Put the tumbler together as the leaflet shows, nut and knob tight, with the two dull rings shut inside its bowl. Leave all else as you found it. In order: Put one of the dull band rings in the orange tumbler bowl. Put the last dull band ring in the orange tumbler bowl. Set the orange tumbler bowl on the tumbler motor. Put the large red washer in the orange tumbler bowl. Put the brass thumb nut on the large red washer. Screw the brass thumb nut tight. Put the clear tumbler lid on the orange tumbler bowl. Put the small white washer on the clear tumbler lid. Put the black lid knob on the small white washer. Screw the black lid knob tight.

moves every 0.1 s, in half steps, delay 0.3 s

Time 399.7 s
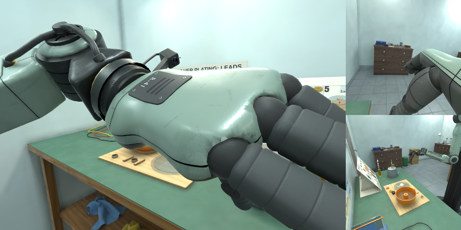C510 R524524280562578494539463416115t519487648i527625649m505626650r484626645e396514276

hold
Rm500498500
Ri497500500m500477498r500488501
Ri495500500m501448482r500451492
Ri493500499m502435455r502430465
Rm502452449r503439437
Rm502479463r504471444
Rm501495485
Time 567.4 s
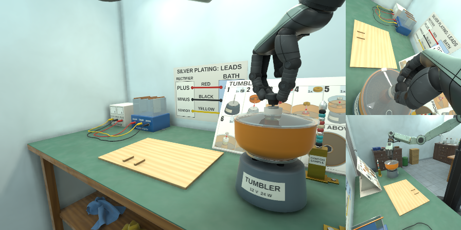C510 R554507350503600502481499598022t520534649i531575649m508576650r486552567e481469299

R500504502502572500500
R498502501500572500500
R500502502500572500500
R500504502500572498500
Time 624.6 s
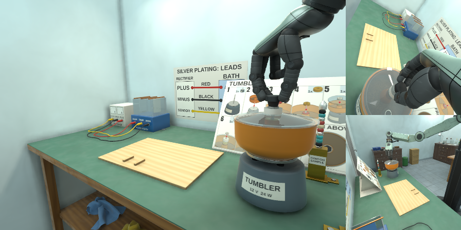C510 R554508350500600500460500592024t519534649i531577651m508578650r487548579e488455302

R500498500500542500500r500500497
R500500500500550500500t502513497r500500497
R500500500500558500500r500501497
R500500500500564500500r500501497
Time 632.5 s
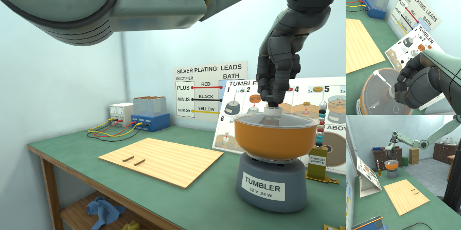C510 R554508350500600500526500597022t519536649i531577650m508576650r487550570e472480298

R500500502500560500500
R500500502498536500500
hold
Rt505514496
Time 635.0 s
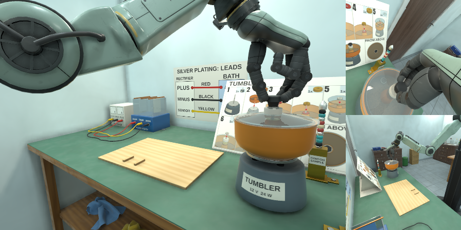C510 R554508350500600501596500474020t515536648i531575649m508576650r486551568e457487313

R500500500498530500500t514529490m499485494
R500500500498512501500
R500500500500504502500t516529490i497489497
hold
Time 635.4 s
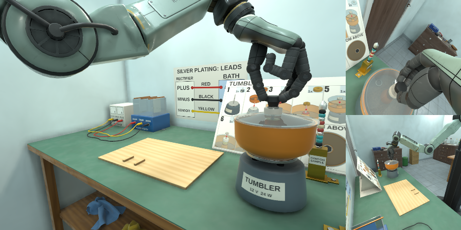C510 R554508351501600500584499446020t514537648i531575649m508577650r486551568e460483319

R502502500500502500500
R501502502500510500500
R501502502500518500500t516529489i498487496
R501502502500522500500
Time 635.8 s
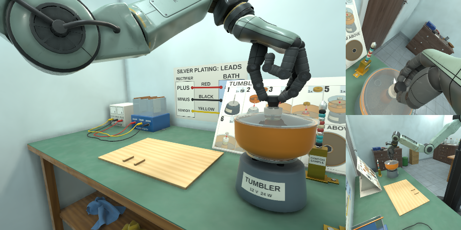C510 R554508350500600500583500445020t515537648i531576649m508575650r486551568e460482319

R503502503500522500500
R503502503t517529489
R503502503500506500500
hold
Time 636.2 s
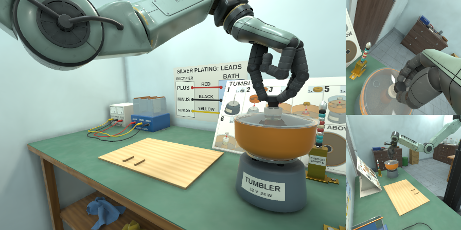C510 R554508350501600500575499434019t515537648i532576649m508575650r486551568e462480321

Rt518529489i496486495
R503502503502504500500
R503502503502510500500
R503502503500518502500
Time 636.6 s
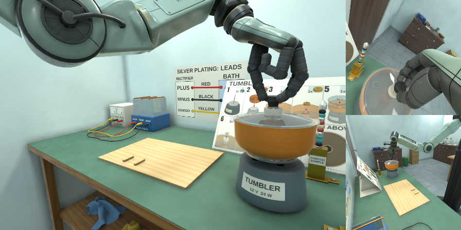C510 R554508350501600500574499433019t515537648i532576649m508575650r486551568e462479321

R503502503500522502500
R503502503500522500500
R501502502500514500500
hold
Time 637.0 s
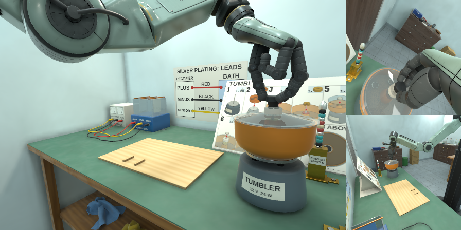C510 R554508350500600500567500426019t515537648i531576649m508575650r486551568e464476323

hold
R503502503500514500500
R503502503500524500500
R503502503502526500500
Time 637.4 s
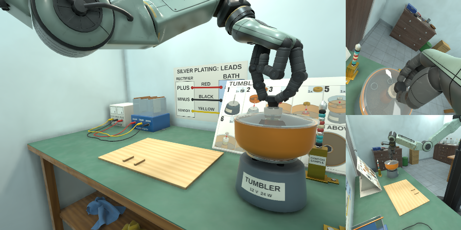C510 R554508350500600500563500422019t515537648i531576649m508575650r486551568e464475324

R504502501502524500500
R502502500
R500502500500506500500
Rt504526491
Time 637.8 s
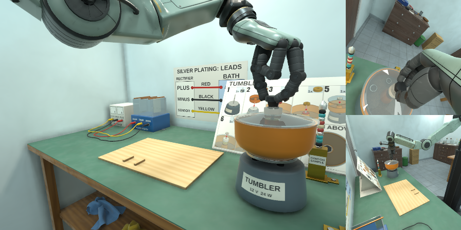C510 R554508351500600500550500413020t520537649i531576649m508576650r486551568e467470326

Rt495519493m500485493
Rt490511496i499493498m500489495
Rt489497502i501500500m500497498r501499502
Rt488481506i501508501m500506500r501497507
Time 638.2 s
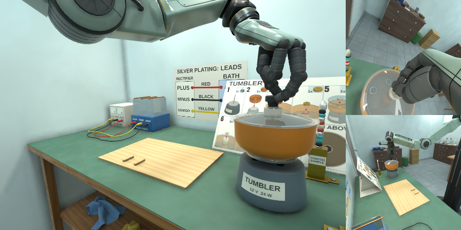C510 R555508350500600500547500412000t537559641i529570647m508571648r486551568e468469326

Rt487470508i501513502m500512502r500499508
Rt487467508m501513502r500500508
Rt485467507m500508502r500499506
Rt484473503
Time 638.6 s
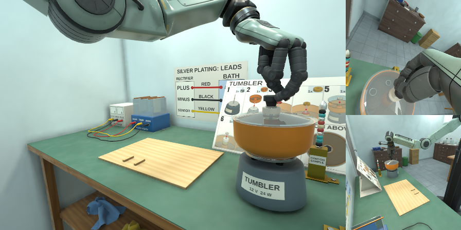C510 R556507350501600500547500412004t533554643i530577649m508576648r487549574e468469327

Rt491493500r500499502
Rt499504499
Rt502509499
hold
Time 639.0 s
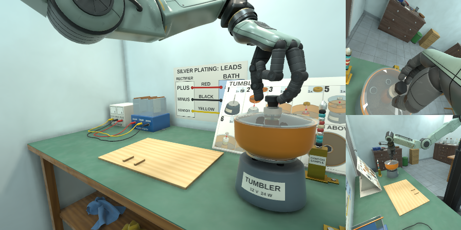C510 R554508351500600500547500412045t517519649i530583650m508584650r487548580e468469327

Rt501503500
hold
R500500500
hold
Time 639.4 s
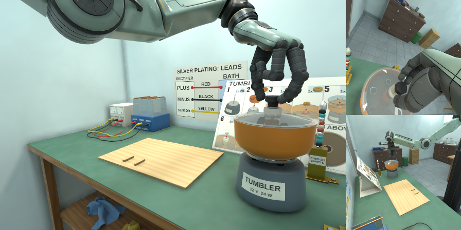C510 R554508351500600500547500412037t519528648i530583650m508584650r486548580e468469327

hold
hold
R500488500t500496500i500505500m500504499
R498472500t500493500i500508500m500507499
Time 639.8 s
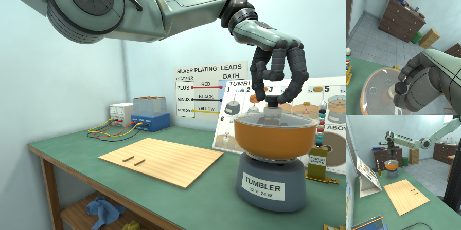C510 R554508351500600500547500412036t519528649i530583650m508584650r486548580e468469327

R489454495499498496500t500490500i500511500m500510500
R480446491500494490500t501492500m500508500
R470458487500488484500
R464472485501486480500
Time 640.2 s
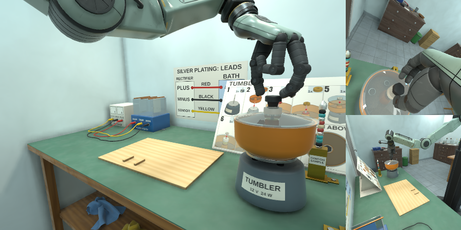C510 R554502350502600500548499412050t519522649i530591650m508591649r486548580e467469327

R462480485501486478500t500499500
R465482483499484477500
R463484483502482474500
R461484482505480470500
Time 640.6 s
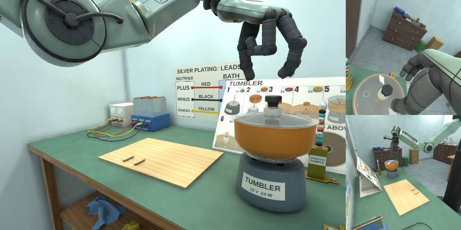C510 R547495347516599502556493417059t520517649i530595650m508595649r486548580e457482323

R460482480505478468500
R458480478508476465500
R458482478511476464500
R462484479511476464500
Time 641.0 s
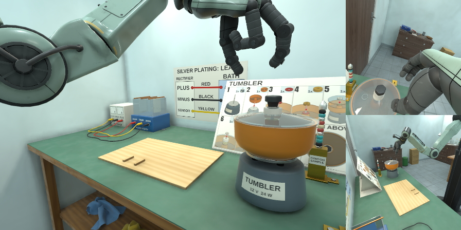C510 R540490344537593510565482426059t520517649i530595650m508595649r486548580e443496314

R469486482512478468500
R482492490509486480500
hold
hold
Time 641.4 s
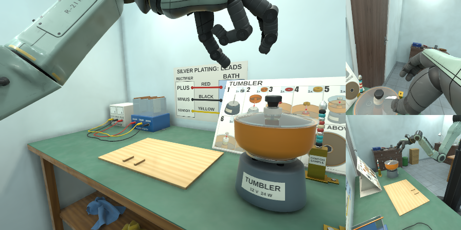C510 R532486340556579525571469437059t520517649i530595650m508595649r486548580e426508300

hold
hold
hold
R497498497
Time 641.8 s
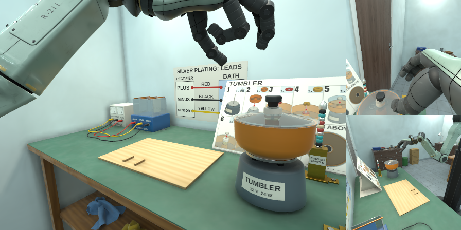C510 R532485340558576528572468438059t520517649i530595650m508595649r486548580e424509298

hold
hold
hold
hold
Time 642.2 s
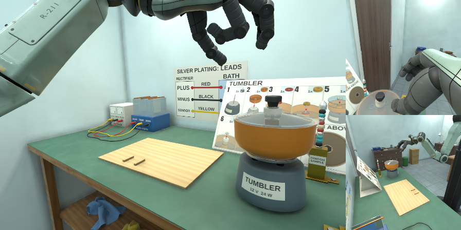C510 R531485339558576528572468438059t520517649i530595650m508595649r486548580e423509298

hold
hold
hold
hold
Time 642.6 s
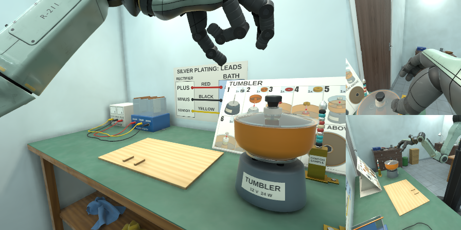C510 R531485340558576528572468438059t520517649i530595650m508595649r486548580e423509298

hold
hold
hold
hold
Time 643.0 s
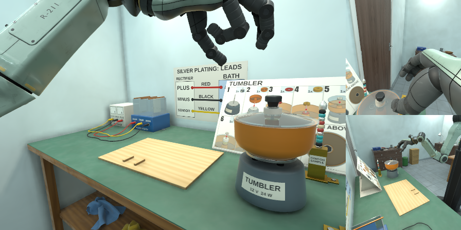C510 R531485340558576528572468438059t520517649i530595650m508595649r486548580e423509298

done
